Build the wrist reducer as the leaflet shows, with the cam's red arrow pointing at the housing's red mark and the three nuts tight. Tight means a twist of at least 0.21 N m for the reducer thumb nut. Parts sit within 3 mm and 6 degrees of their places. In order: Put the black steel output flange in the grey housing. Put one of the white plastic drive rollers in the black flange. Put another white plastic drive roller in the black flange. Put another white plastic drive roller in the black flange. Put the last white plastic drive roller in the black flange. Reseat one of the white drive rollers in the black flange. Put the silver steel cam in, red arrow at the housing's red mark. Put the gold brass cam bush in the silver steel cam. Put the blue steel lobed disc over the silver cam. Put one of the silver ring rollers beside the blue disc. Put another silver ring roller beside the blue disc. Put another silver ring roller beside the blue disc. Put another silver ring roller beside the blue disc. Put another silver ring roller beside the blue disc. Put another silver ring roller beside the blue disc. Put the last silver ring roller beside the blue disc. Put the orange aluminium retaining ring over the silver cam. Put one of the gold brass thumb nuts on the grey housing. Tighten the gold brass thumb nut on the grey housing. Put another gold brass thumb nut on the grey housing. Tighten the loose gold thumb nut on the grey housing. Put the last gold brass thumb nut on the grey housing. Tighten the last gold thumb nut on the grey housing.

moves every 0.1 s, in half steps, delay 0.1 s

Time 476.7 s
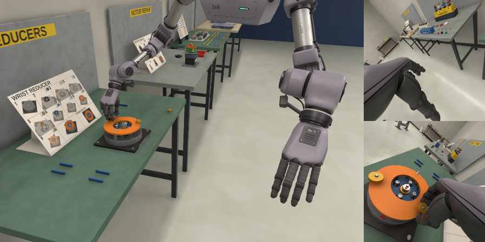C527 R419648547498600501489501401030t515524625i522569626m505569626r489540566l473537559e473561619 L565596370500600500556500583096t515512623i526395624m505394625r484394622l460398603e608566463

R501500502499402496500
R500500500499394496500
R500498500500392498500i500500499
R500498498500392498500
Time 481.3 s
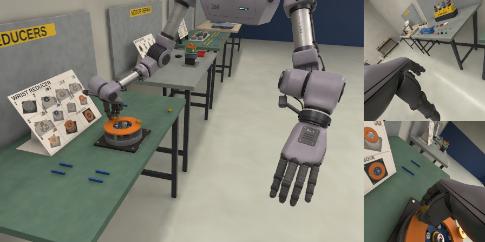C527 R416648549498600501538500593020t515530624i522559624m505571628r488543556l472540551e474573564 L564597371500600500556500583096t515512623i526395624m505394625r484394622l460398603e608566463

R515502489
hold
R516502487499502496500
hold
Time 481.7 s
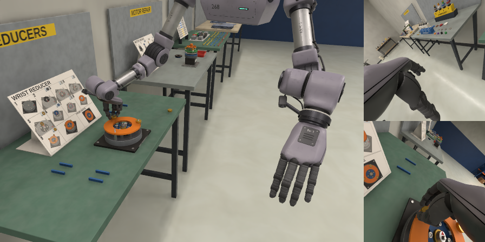C527 R416648549498600501541500591020t516531624i522559624m505571628r488543556l472540551e473573563 L564597371500600500556500583096t515512623i526395624m505394625r484394622l460398603e608566463

hold
R516502487497500495500m500489496
R516502487497496495500t500504499i500502501m500491497r500499502l500499502
R516502487499482496500t500498500i501507501m500495497r500499505l500499504
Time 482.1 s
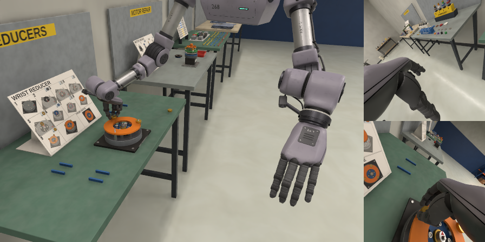C527 R416648549498600501538500592020t516531624i522560624m505572628r488543556l472540551e473573564 L564597371500600500556500583096t515512623i526395624m505394625r484394622l460398603e608566463

R515502489499464496500t499494500i501509501m500497497r500497509l501497506
R515502489499434496500t498493500i501508500l501498506
R507502496500406498500t498494500i500504500r500499505l500499505
R502500500500390500500t499498500m500501500
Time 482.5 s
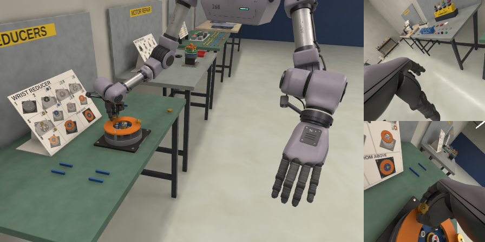C527 R418648547500600500492500600029t515524624i522569625m505569625r489540565l473537558e483578568 L565596370500600500556500583096t515512623i526395624m505394625r484394622l460398603e608566463

R502500500500390500500
R502500500500390500500t500501500
R502500500500388500500
R502500500500388502500
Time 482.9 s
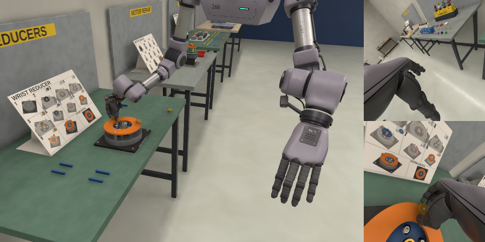C527 R419648547501600500421501561030t515524624i522569625m505569625r489540566l473538560e496580586 L565596370500600500556500583096t515512623i526395624m505394625r484394622l460398603e608566463

R502500500500390502500
R501500502500388502500
R501500502498390500500
R501500502498392500500
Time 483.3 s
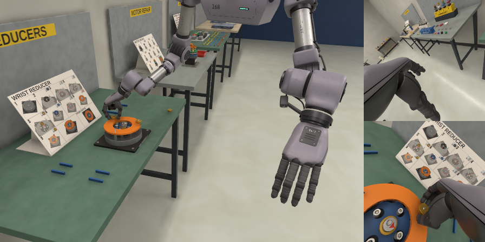C527 R419648547501600501401501484030t515525624i522569625m505569625r489540566l473538560e498575606 L565596370500600500556500583096t515512623i526395624m505394625r484394622l460398603e608566463

R501500502498394501500
R501500502498404501500
R500498502498412500500
R497500503500412498500
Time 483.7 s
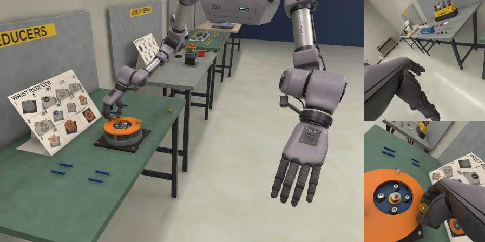C527 R419648547500600500432500427030t515525624i522569625m505569625r489540566l473538560e491569616 L565596370500600500556500583096t515512623i526395624m505394625r484394622l460398603e608566463

R497500503500414500500
R500500502500416500500
R500500500500412498500
R500500500501404496500
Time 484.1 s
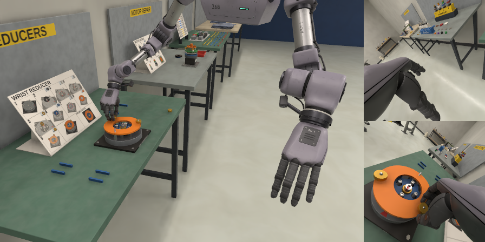C527 R419648547499600501497501400030t515525624i522569625m505569625r489540566l473538560e471561618 L565596370500600500556500583096t515512623i526395624m505394625r484394622l460398603e608566463

R500500502499396498500i500501501
R500498502499390498500
R500500500500390498500
R499500498500390498500
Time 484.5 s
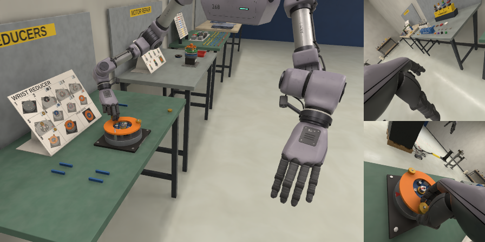C527 R419648548499600499569501427030t515525624i522570626m505569625r489540566l473538560e461563600 L565596370500600500556500583096t515512623i526395624m505394625r484394622l460398603e608566463

R500500500502398499500
R502500500502420499500
R502500500502446499500
R500500498502476499500
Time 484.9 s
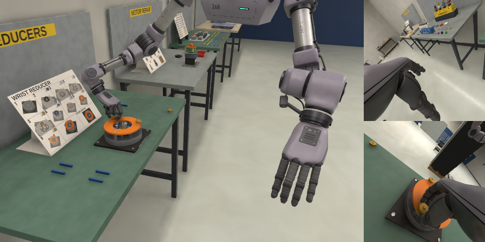C527 R419648548500600499597500476030t515525624i522570626m505569625r489540566l473538560e459565583 L565596370500600500556500583096t515512623i526395624m505394625r484394622l460398603e608566463

hold
hold
hold
Rt500503500i500495499m500497500
R500500502502502500500t500504500i499493499m500496500
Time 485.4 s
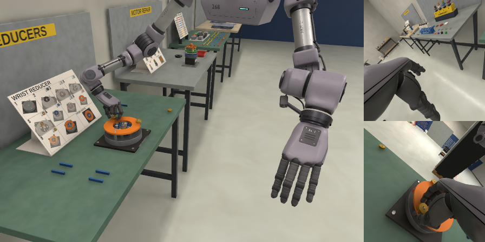C527 R419648547500600500598500482029t515525624i522569626m505569625r489540566l473538560e459565579 L565596370500600500556500583096t515512623i526395624m505394625r484394622l460398603e608566463

R500500502502506500500t500504500m500496500
R500500500500510500500t500504500i500501500m500496500
R500500500500526500500t500499500m500496500
R500500500500546500500t501502500i500498500m500499500
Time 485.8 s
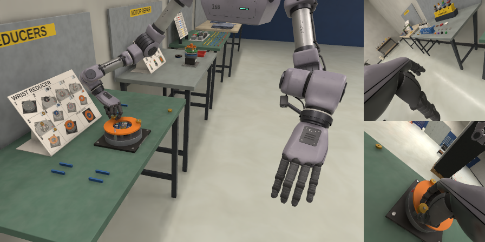C527 R419648547500600500596500471023t515528624i522567625m505565625r489540566l473538560e459565582 L565596370500600500556500583096t515512623i526395624m505394625r484394622l460398603e608566463

R500502502500574500500t501507498i500495499m500499499r500500498l500500498
R501502502498598501500t501509498i500494499m500499499r500500497
R501500502498608501500t501509498m500497499l500500497
R502500500498608500500m500496499r500500497
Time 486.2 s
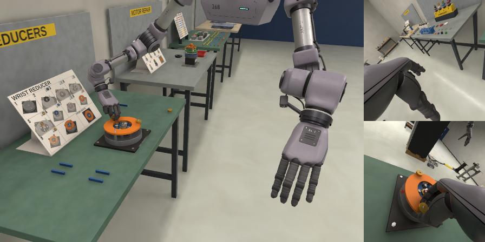C527 R419648548500600501558501418021t514529624i522565625m505566625r489540563l473538558e462563603 L565596370500600500556500583096t515512623i526395624m505394625r484394622l460398603e608566463

R500502500498606500500r500500497l500500498
R500502500498604501500l500500498
R500502500499596504500r500500497l500500498
R500502500500586502500
